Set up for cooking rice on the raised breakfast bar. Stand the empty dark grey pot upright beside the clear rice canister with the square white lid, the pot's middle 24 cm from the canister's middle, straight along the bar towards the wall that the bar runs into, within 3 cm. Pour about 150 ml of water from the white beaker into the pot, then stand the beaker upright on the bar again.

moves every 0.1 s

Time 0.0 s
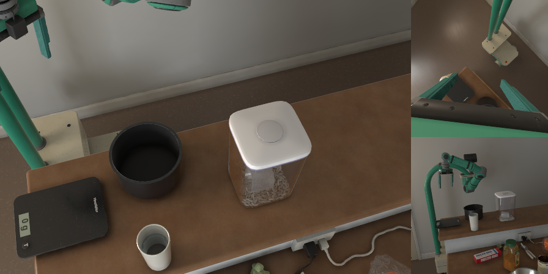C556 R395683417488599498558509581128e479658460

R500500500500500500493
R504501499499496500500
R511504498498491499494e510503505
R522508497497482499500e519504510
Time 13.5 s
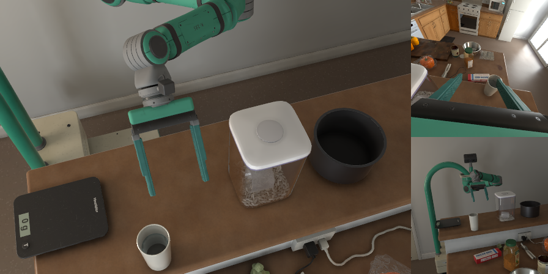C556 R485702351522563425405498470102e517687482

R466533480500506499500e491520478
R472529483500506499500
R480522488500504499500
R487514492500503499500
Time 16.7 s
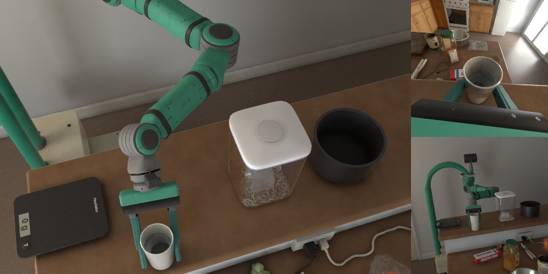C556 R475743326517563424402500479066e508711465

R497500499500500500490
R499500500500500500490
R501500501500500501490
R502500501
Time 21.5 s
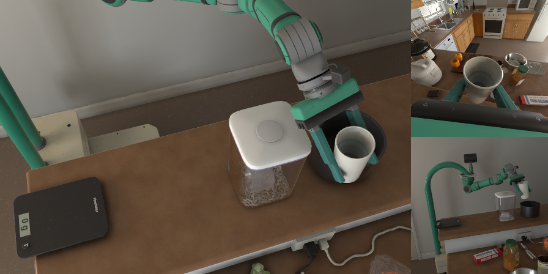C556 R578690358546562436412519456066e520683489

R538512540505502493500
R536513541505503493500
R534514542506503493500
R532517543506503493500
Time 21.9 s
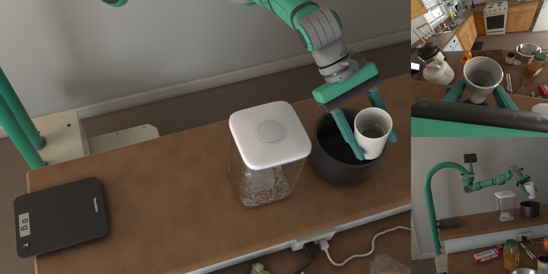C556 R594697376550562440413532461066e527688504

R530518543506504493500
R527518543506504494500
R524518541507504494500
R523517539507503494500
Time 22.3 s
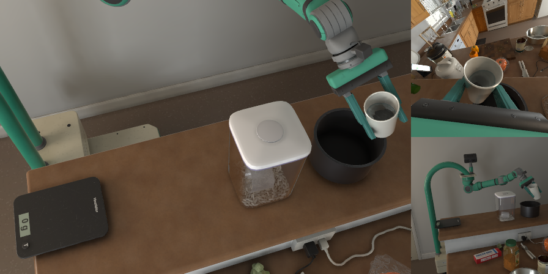C556 R605704393553562442415542468066e533692520

R519514534505502494500
R515511527504502495500
R510508519503502497500
R505505511502501499500
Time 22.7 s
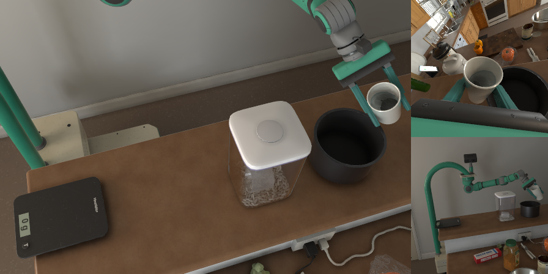C556 R613711407555562445418552476066e535695530

hold
R500499501
hold
hold
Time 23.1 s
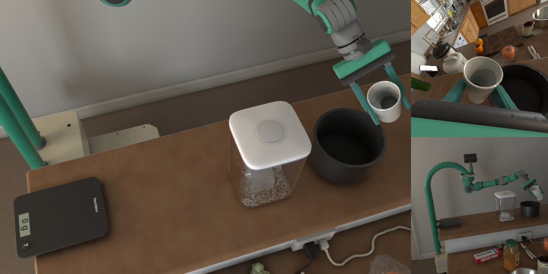C556 R614711408555562445418552476066e535695531

hold
R499499500
R497499500
hold
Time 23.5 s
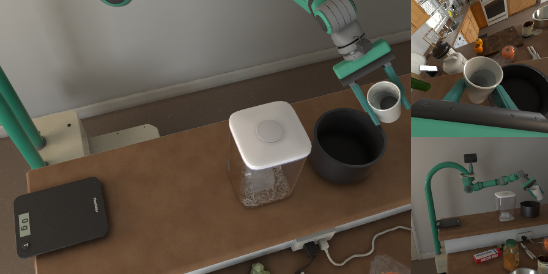C556 R613711408555562445418552476066e535695531

R498498501
R499499500
R499499499
R500499499
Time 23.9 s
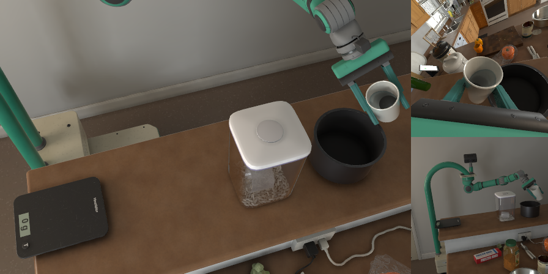C556 R613711408555562445418552476066e535695532

R499498498501502498500
R497498497504504496500
R496499496506506494500
R497499497508509492500
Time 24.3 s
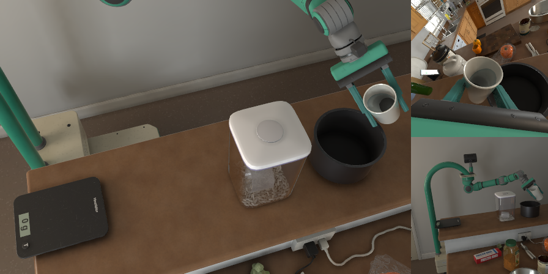C556 R612711406556562445420557484066e534694530

R497500496510511491500
R496501495510511490500
R496502494510511490500
R496501495509511490500
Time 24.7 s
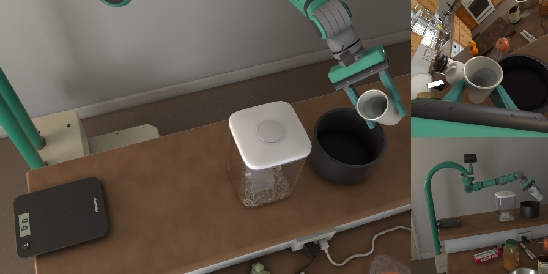C556 R610712404556562445428569506066e534693529

R496501495509511490500
R499502497508509491500
R499501496507508492500
R500501497506508492500
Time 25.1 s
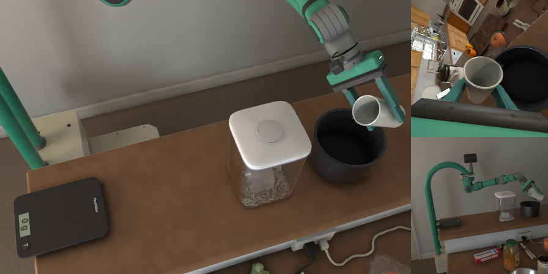C556 R610713402556562445440576525066e534692529

R500501498506508491500
R500502498505507492500
R498501497505507492500
R499501497505507492500
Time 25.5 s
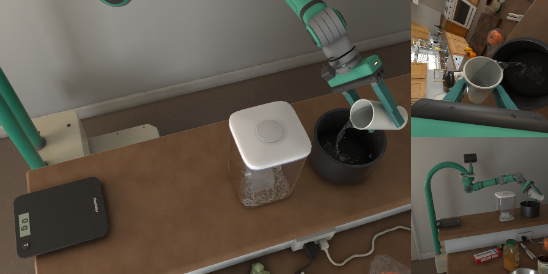C556 R610714401557559443454581537066e534692530

R499500498505507492500
R499500497505506492500
R498499498504506492500
R498499497504506493500
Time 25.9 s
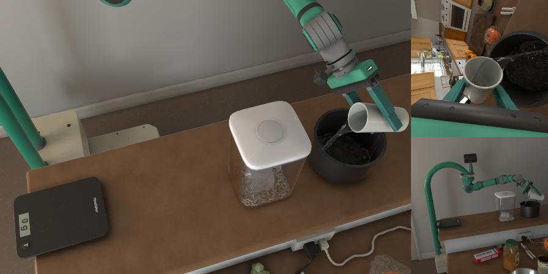C556 R609715399559556442468582547066e534692531

R499499499504505493500
R499499498504505493500
R499498499504505493500
R498498498503504493500
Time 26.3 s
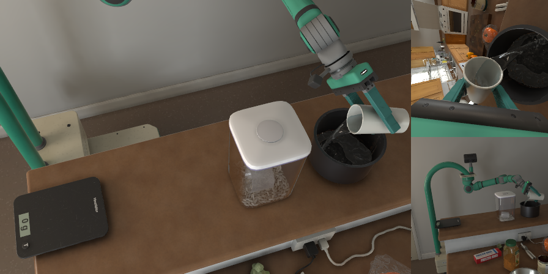C556 R609715399560554440480582553066e534691531

R499498499502503495500
hold
hold
hold
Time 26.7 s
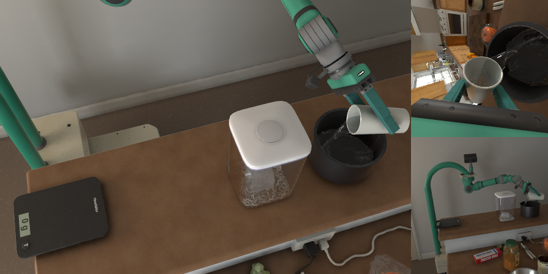C556 R609714398561552440486582556066e534691532

R500500501498498503500
R501501503496494508500
R501500504494492512500
R502499504493491513500
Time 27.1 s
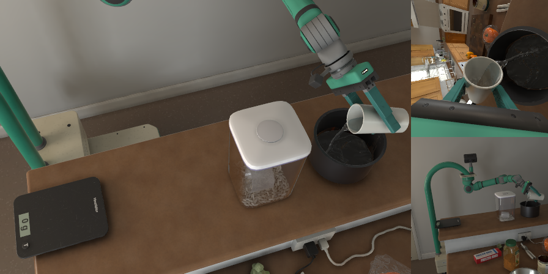C556 R609715399559555441474582550066e534691531

R503498505493490513500
R502498505493490512500
R500497505492490512500
R500496505492489512500
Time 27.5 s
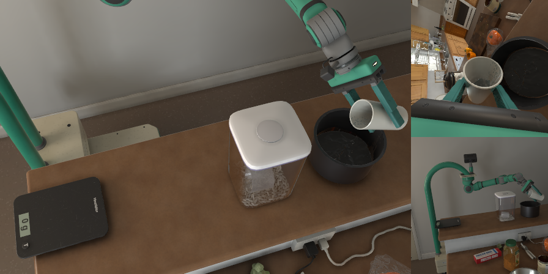C556 R610714401557559443454581537066e534692530

R500496504492489511500e501504497
R500496504491489511500
R501496505491489511500
R501495505491489511500
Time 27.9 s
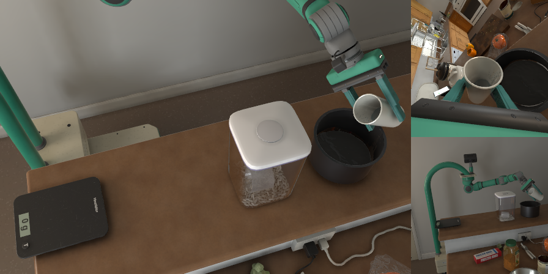C556 R610713403556562445435574518066e534693529

R503496506490489510500
R505496507490488510500
R505496507490488510500
R504498506490489510500
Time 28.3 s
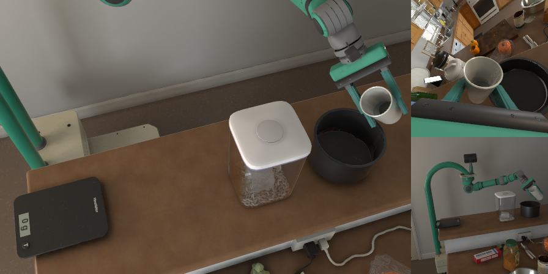C556 R611711405555563445423564495066e535694530

R504499507491490508500
R503499505493493506500
R501499502496496503500
R501500502499498501500
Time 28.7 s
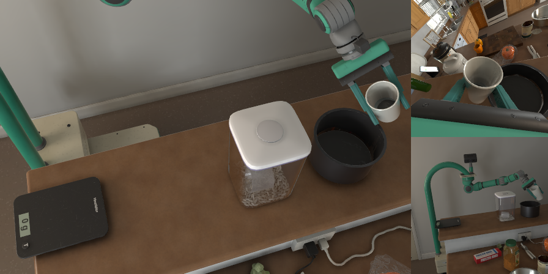C556 R613711408556562445418553476066e535696532

R499499499
hold
hold
R499499500
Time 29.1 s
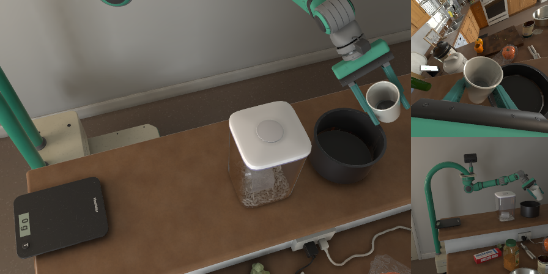C556 R613711408556562445418552476066e535696531

hold
hold
R501499502500500501500
R502499503
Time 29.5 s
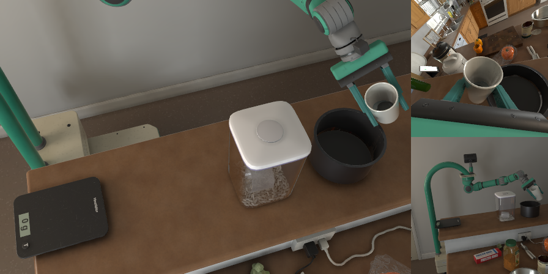C556 R612711407556562445418552476066e535696531

R502499502500500500500
hold
hold
R495497494499500501500
